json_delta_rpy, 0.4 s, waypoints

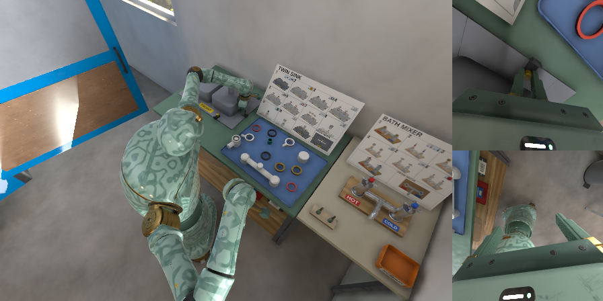R 366 -189 292, 0 0 -100, 0 -100 0, 110. L 360 582 38, 0 0 -100, -24 -97 0, 15. Base. Camera 367 -426 1067, -8 56 -83, 100 10 -3

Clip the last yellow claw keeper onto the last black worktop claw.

{"right": {"position": {"x": -0.1, "y": -0.2, "z": 0.1}}, "left": {"position": {"x": -1.0, "y": 0.0, "z": -15.9}, "rotation": {"roll": 0.0, "pitch": 0.1, "yaw": 0.0}, "grip": 0.00}}
